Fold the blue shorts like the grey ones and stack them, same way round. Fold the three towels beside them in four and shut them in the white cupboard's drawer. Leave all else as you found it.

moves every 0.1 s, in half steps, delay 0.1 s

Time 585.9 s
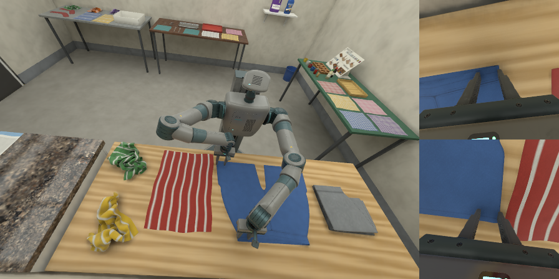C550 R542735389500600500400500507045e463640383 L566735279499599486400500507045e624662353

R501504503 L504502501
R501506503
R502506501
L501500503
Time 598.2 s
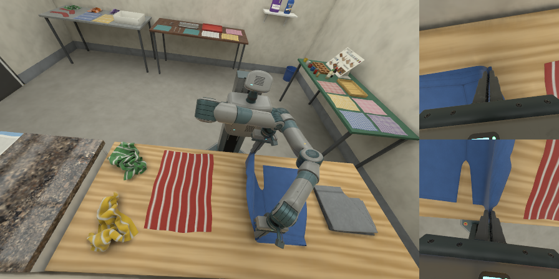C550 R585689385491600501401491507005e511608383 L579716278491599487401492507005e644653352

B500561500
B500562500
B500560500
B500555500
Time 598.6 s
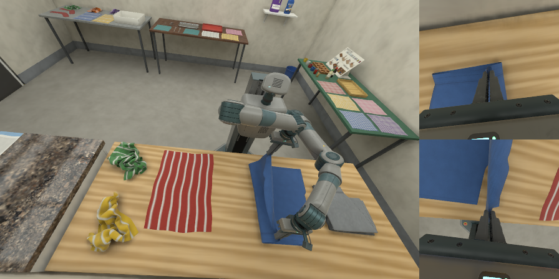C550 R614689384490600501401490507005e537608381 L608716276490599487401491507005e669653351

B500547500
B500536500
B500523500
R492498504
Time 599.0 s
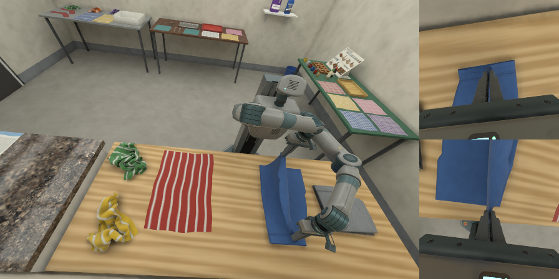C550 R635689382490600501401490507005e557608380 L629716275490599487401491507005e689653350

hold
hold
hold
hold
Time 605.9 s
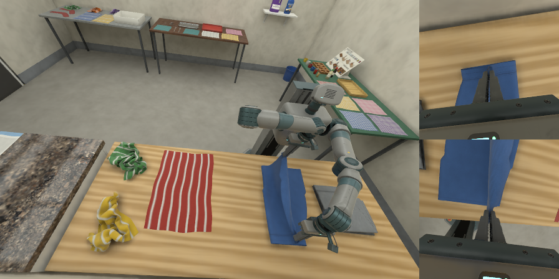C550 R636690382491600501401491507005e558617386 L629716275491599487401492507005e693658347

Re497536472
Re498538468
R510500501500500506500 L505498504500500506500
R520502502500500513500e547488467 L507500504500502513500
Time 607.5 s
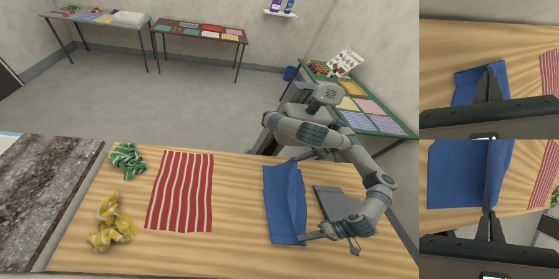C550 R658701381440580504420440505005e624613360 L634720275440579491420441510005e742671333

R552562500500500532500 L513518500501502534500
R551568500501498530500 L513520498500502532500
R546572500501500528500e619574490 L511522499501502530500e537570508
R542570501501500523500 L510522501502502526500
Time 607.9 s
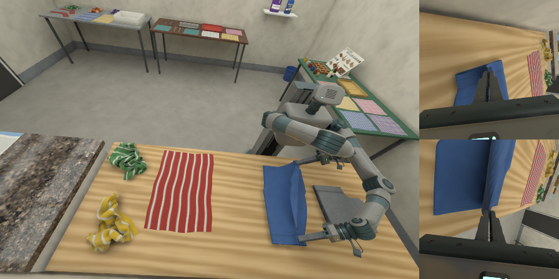C550 R667710380426567505433426505005e647622357 L637722275426567493433427510005e752682333

R534558500500500519500 L508520502501502521500
R525546500499498515500 L506514502501500517500
R516530501 L502508501
hold
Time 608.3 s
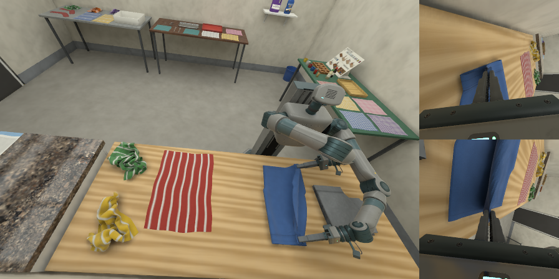C550 R673720380418557506443418504005e662633357 L638726275418557494443419510004e757691335

R503504503499500502500
R499500504
hold
hold
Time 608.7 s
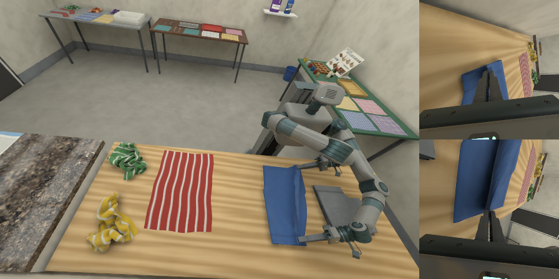C550 R674722380417556505444417504005e664635357 L638727274417555494445417510004e758693335

hold
hold
Le499484497
Le501468496
Le502452494
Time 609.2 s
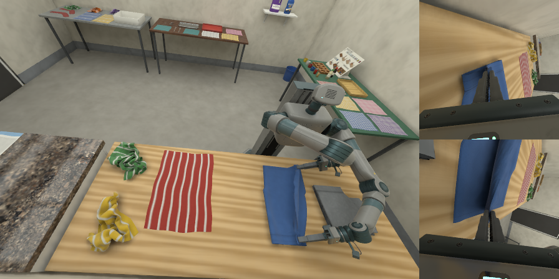C550 R674722380417556505444417504005e664635357 L639727274417555494445417510004e758693335

Le498448493
Le496450494
Le495454496
R502502501 L499498502
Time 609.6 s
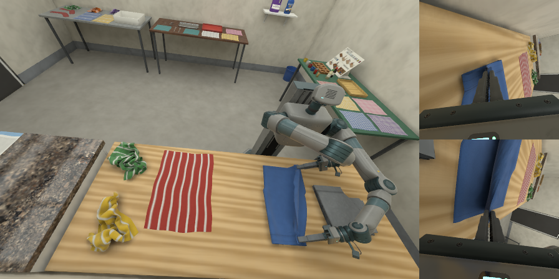C550 R674722380417556505445417504005e664635357 L639727274417555494445417510004e759684334

R508508501 L501500503e496486499
R515514501501500498500e505528491 L504504501e498496499
R521520500e502548482 L508506501499500502500e500498500
R523524501e499560477 L509508499e500498500
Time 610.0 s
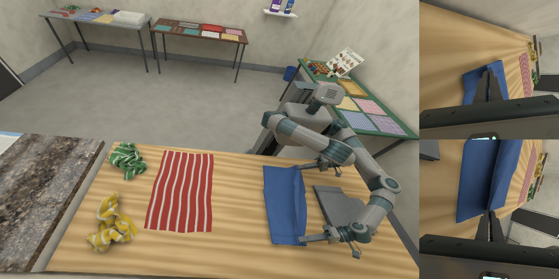C550 R676724380417556505444417504005e665636357 L639727274417555494445417510004e759680334

R522524503501502498500e500560479 L509508499e499498502
R520520504e504544487 L506506500e497498501
R516516503e504528493 L506504502e496498501
Re505514497
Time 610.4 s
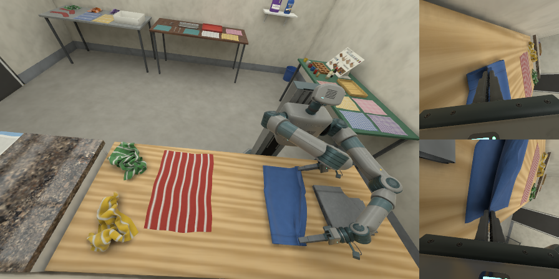C550 R679728380418557506444418504005e666645354 L641729274416555494445417510004e760679334

L501500503
hold
hold
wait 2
R499498504501500498521 L497498501500500500521
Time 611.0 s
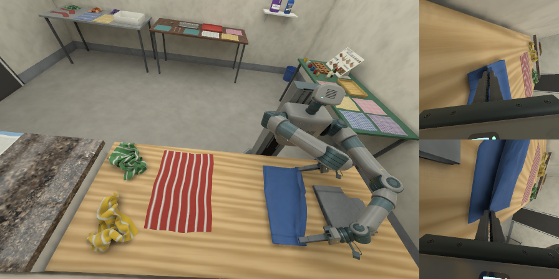C550 R680729380418557506443418504005e667646354 L641729274416555494445417510004e760678334

hold
L497498501
hold
hold
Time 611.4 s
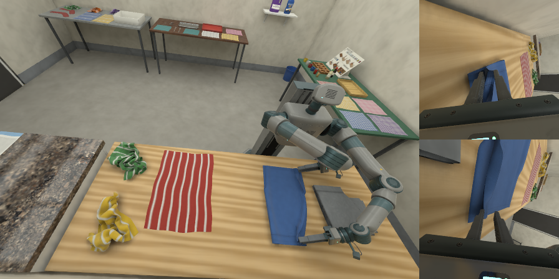C550 R680729380418557506443418504026e666646353 L641729274416555494445417510026e760678334

hold
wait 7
Le490488497
Le490476497
Re498500499 Le486466498
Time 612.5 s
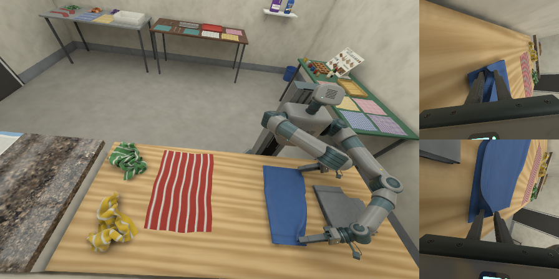C550 R680729380418557506443418504026e666646353 L641729274416555494445417510026e760678334

Le485462499
R504500501499500497500 L504498501499500497500
R513498500499500491500 L512498502499500496500
R523498499498500480500 L523496499499500491500
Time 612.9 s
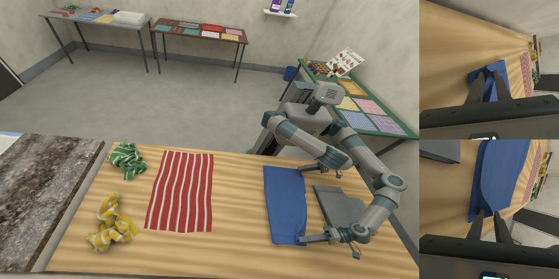C550 R680729380418557506443418504026e667646354 L641729274416555494445417510026e758671334

R534496499497500472500 L534494500500498487500e510484501
R540492500497500463500 L540492500499498483500e514482502
R540490498496500461500 L540488500500498481500e515482505
R536486499497500459500 L540486500500500481500e510482503
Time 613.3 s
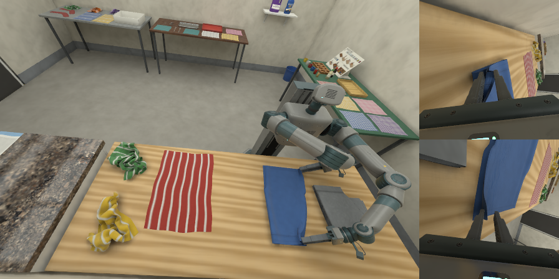C550 R684728380425565506435424505026e663643353 L645729273419558493441420510026e760668334

R530486499495500458500 L536486499498500480500e505476504
R521482500497500457500 L534482500499498477500e497466503
R513478500497500459500 L529480501499498472500e484454503
R504470501498500461500 L525472502498498468500
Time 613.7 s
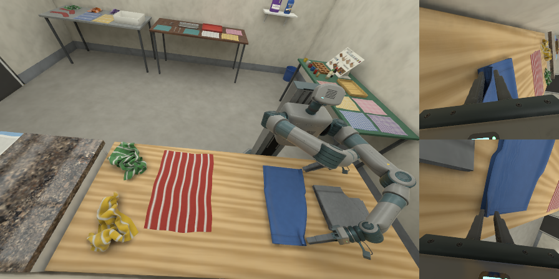C550 R690726379443582504418443506026e655638352 L652727273426567493432427510025e762663335

R500462500498500461500 L522466503497498463500
R500452500498500461503 L520456502498498460503
R498442499497500463500 L520448504497496457500
R498436499497500465500 L518442504497496459500
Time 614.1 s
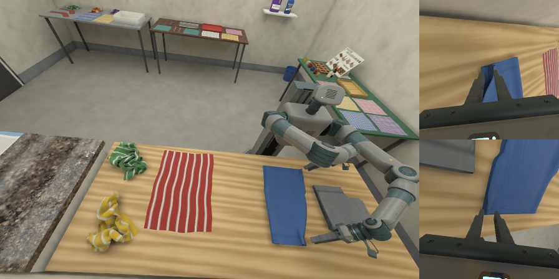C550 R691721379462593502408462507029e641634350 L656722273440579491420441510028e757652336

R499436497498500468500 L515440505498496461500
R499442497499500472500 L511446506498498468500
R499452497499500479500 L508456502498498474500
R498466499499500485500 L505468504499498483500
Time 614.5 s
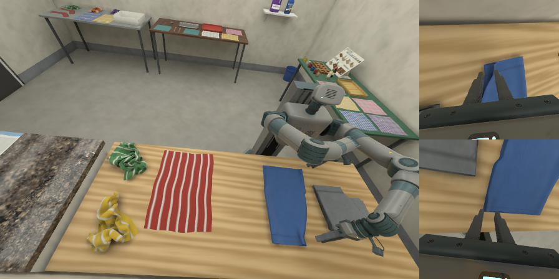C550 R691712378480598501402480507029e627629351 L658714274458590489409459509028e748639339

Le471484505
L501490503499500496500
hold
hold
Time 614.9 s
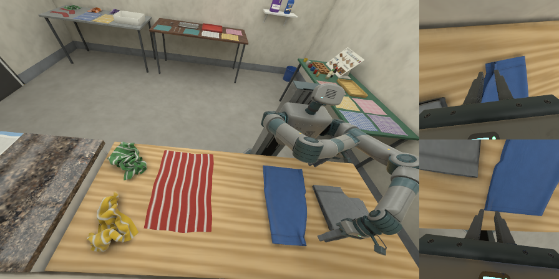C550 R691708378486599500401486507029e621628351 L659710274465593488406466508028e743635341

hold
R480498489500506500503 L499498502498506499503
R459498476501514498504 L501498504499514497505
R428498457499526496500 L499498504495526496500
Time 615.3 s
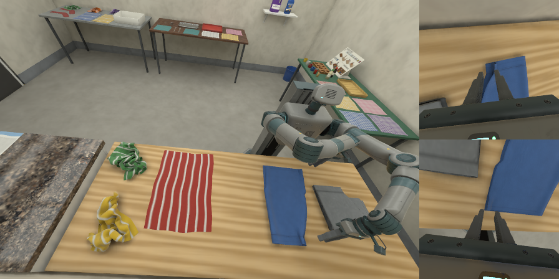C550 R691707378486599500401486508032e621628351 L659710274465593488406466509032e743635341

R405498442499536491500e362518512 L496500505493536496500
R390498431499542491500e346522521 L496502505493542496500
R388498424499546491504e341526530 L494500504491544495503
R389500420499546491500e349530537 L494500504492544493500
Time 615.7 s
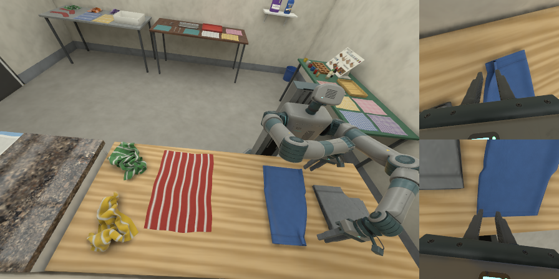C550 R678707369490600502403490524033e602630353 L658710274465593491409469526033e742637340

R393498417497546491500 L494500504492544493500
R395498415497546491500 L494502506492544493500
R400498413497546491500 L494504506491544495500
R405498410497546491500 L492502506491544495500
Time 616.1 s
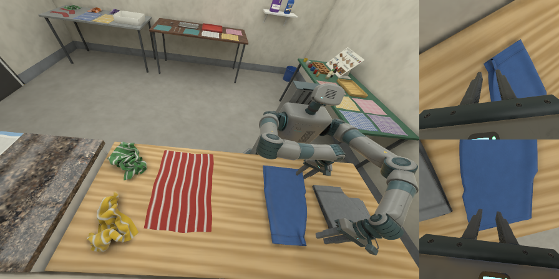C550 R661707356497600503412495547037e579635359 L657710274467594496417473548036e739641339

R410498410496546492503 L492504506493544496503
R413498406498546493500e426528539 L492504506493544496500e461522496
R415498405498546493500e438526535 L490504505491544495500
R420498402499546491500e448526529 L490504505491544495500
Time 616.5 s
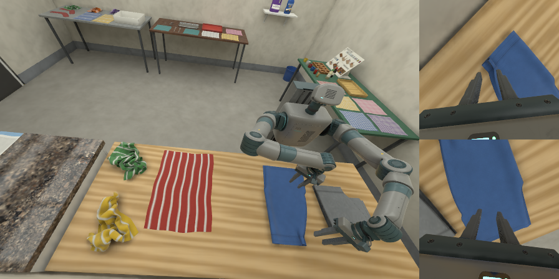C550 R646707342503600503427500568040e564641366 L656711275469595499430478568039e736644338

R427498402497546491500e461522523 L490504505491544495500
R432502400498544493500 L487506506491544495500
R435506397499544496500 L485508506489544496500
R437512395501544496500 L479510506489544496500
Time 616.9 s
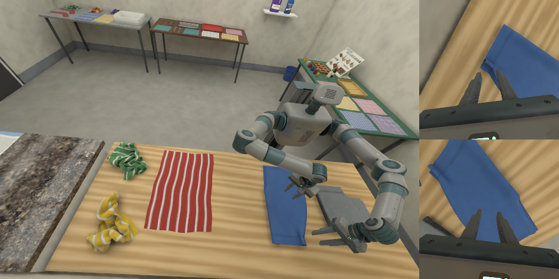C550 R635707328508600501444503582040e556644371 L654712275471596502446482582039e730646338

R440520392503544497500 L473514506488544498500
R443530391503544497500 L467518506488542498500
R444538387503546497500 L462520507488542498500
R449546385503546499500e535530463 L458520507488542498500
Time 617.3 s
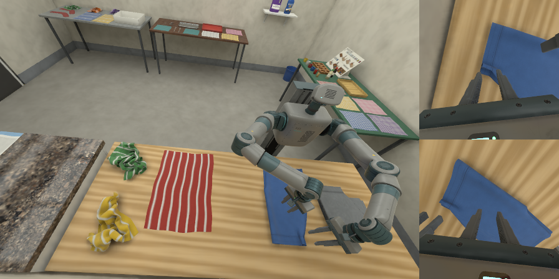C550 R624710309511599501468503595040e556648369 L650715276474596503470489595039e725649338

R454548384503544499500e543532459 L458522507488542498500
R460548390501540498500e548532455 L458524507490540499500
R468544399501536498500e553532454 L460522506490536499500
R476536419501530498500 L467516506492528499500
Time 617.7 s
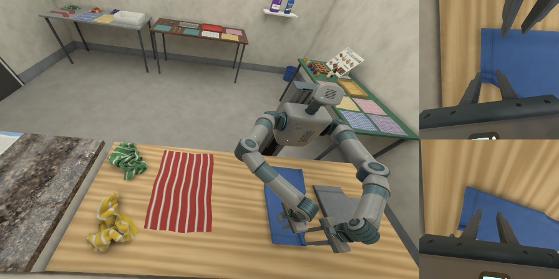C550 R615718291513599501491500600040e562653363 L643718276475597503492495600039e717653339

R484528438500522500500 L475512506494522500500
R493516464500514500500
R497506482 L496502505
hold
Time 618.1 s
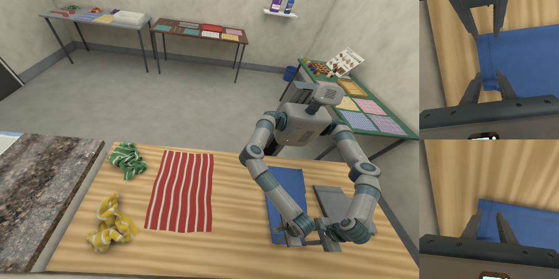C550 R611723279514599500505499600040e568656358 L638721277476597502506499600039e710656340

hold
hold
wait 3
R506496502 L504498506
hold
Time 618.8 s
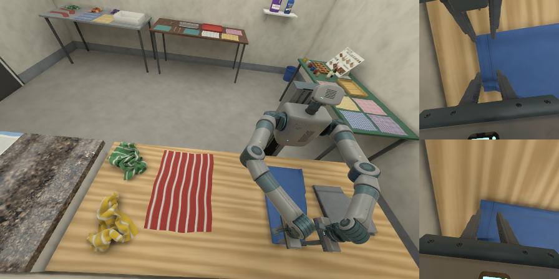C550 R611724279514599500507499600040e569657358 L638721277476597502507499600039e710657340

L507496504
hold
hold
L503498503
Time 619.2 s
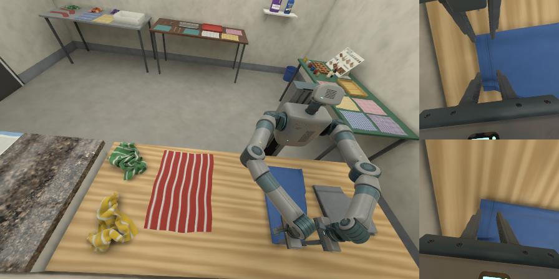C550 R612723278514599500507499600040e569657357 L638721277476597502507499600039e711656340

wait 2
R503508503 L501506504
R503520503 L499516504
R503536503498500499500 L496528505497500501500
R503544503 L496536505
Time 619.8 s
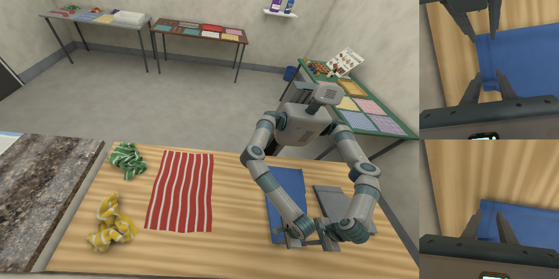C550 R612724279514599500507499600040e569657357 L638722277476597502507499600039e711657340

R505544504 L496538505
R505540504 L501536504
R503530503 L503532503e494518500
R501520503 L511528504
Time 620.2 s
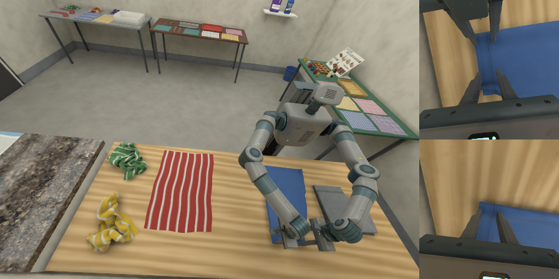C550 R612732279514599499507500600040e568661357 L637728277476597501507500600039e712660339

R503512503 L524522504
R503506503 L537518502
R503504503 L542514501
L540514498
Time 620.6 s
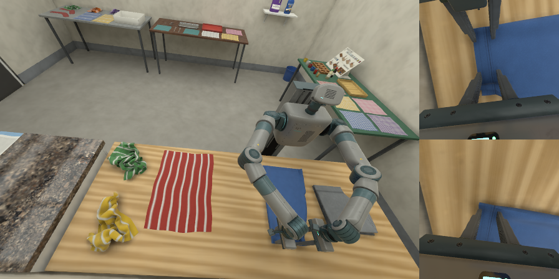C550 R612735279514599499507500600040e567662357 L639732277476597501507500600039e715660338

L532510500
L525508502
L516504503
hold
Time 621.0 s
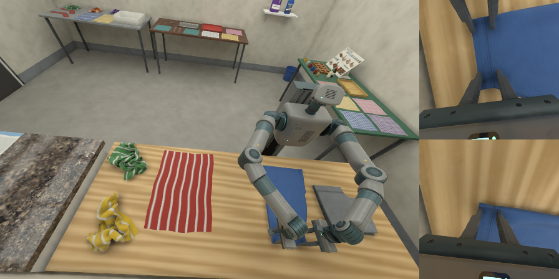C550 R612735279514599499507500600040e567663357 L644734277475597501507500600040e721660336

hold
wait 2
R502500501
R502502501 L501502503
R502504501 L501504503
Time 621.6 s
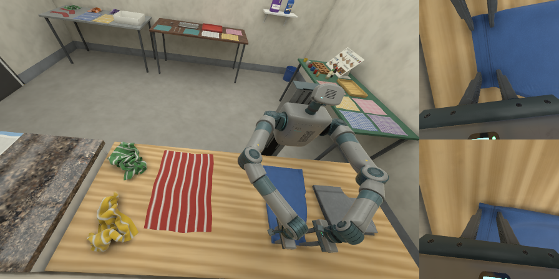C550 R612735279514599499507500600040e567663357 L645735277475597501507500600040e722660336

R501504503
L501504503
R501504503
L501504503
L501504503
R502504501 L501506503
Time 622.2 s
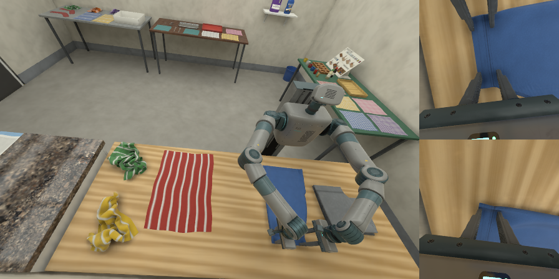C550 R613736279514599499507500600039e567663357 L645735277476597501507501600039e722661336

hold
hold
R501504503
R501506503
hold
L501506503500500500500
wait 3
R501504503499500502494 L501504504500500500494
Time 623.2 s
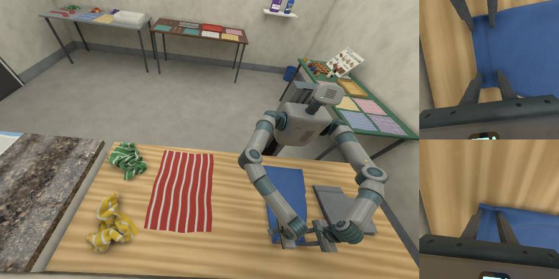C550 R613736279514599499507500600039e568663357 L645735277476597501507501600039e722661336

R501504504
R501504504497500501495 L502506507500500500495
R500506506 L501506509
R500506506500500500494 L501506509502500501494
